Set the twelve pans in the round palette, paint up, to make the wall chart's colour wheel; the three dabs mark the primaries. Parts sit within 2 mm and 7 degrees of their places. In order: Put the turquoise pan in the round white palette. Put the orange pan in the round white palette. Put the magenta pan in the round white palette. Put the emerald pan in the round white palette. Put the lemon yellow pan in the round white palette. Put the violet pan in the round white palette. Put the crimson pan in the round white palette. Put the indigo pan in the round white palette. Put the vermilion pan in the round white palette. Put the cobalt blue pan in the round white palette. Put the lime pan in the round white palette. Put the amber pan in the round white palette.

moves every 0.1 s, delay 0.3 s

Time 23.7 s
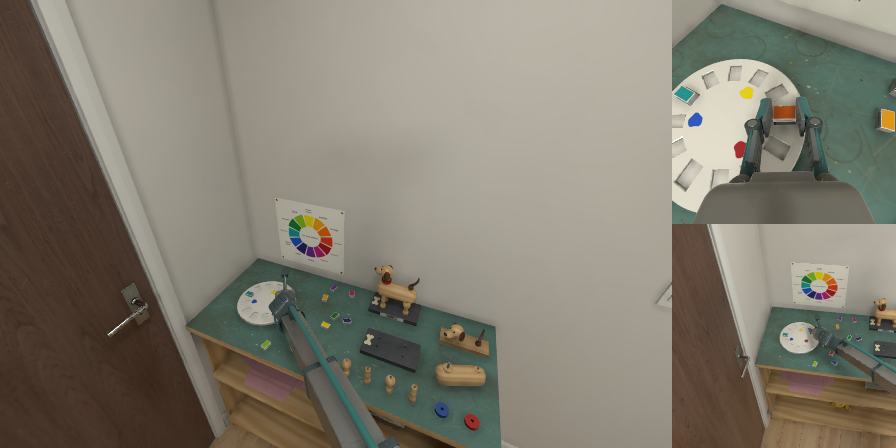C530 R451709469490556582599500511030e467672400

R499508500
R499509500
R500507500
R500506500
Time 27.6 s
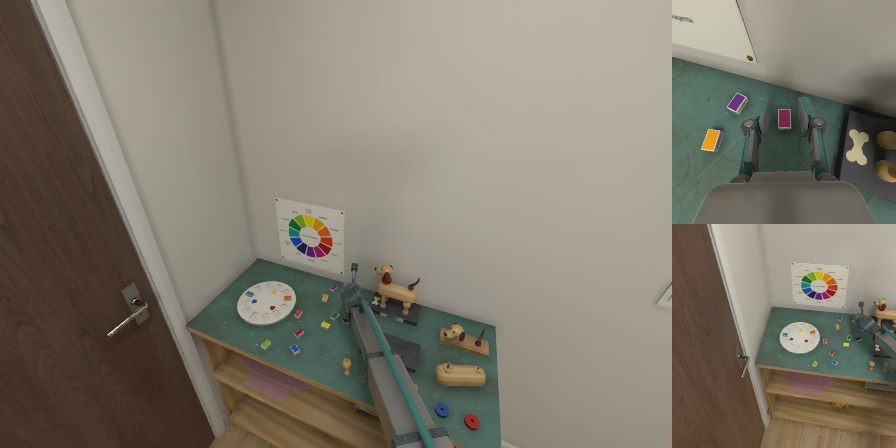C530 R518708477505555583600500494036e519671406

R499519500
R500518501
R500514500
R500509500
R500505500
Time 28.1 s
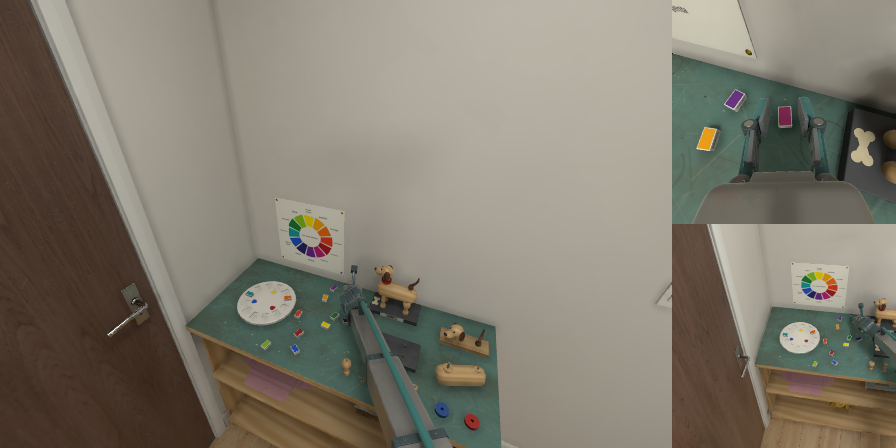C530 R517712477505555583600500495036e519675406

hold
hold
R500500500500500500480
hold
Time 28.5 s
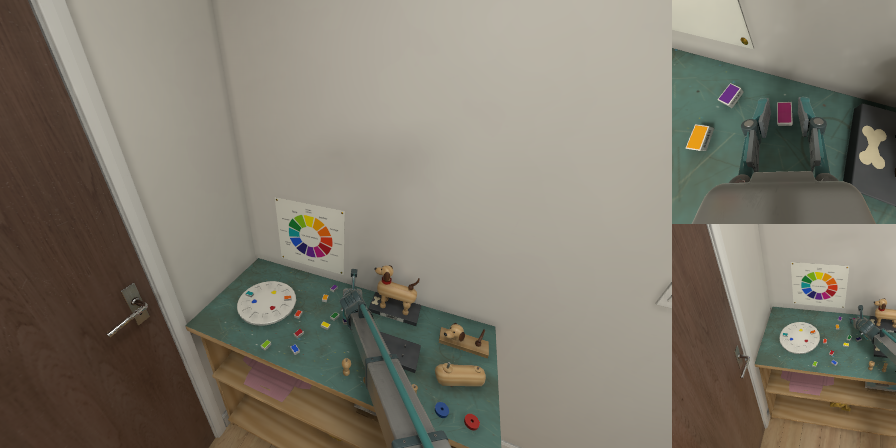C530 R517715477504555583600500495036e519677406

hold
hold
hold
hold
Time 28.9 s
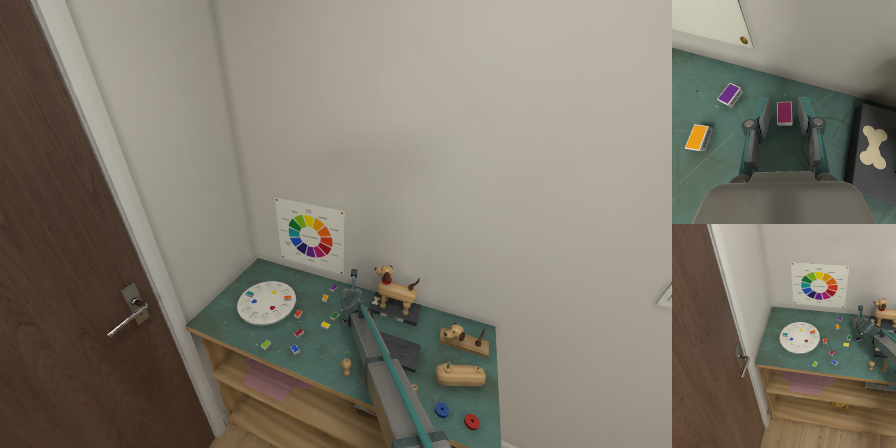C530 R517716477504555583600500495028e519677406

hold
R500500500500500500496
hold
hold
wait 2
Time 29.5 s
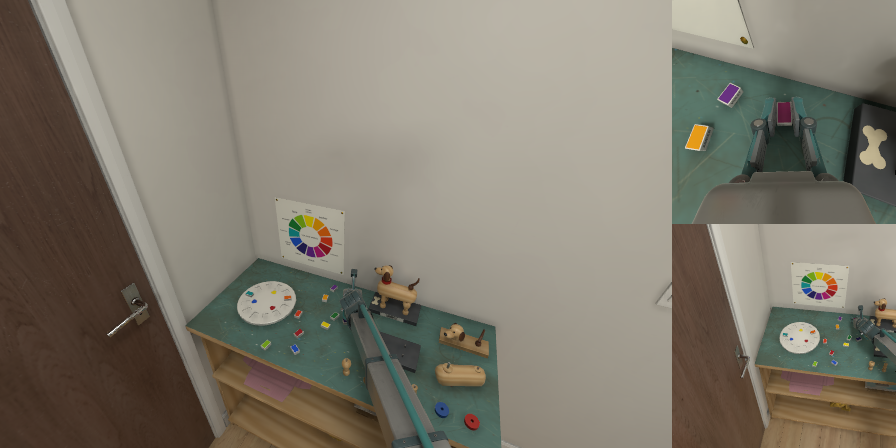C530 R517716477504555583600500495019e519677406

R499491500501500500500
R496481498502500500500
R482473493502499500500
R466471486502498500500
R449475480502497500500
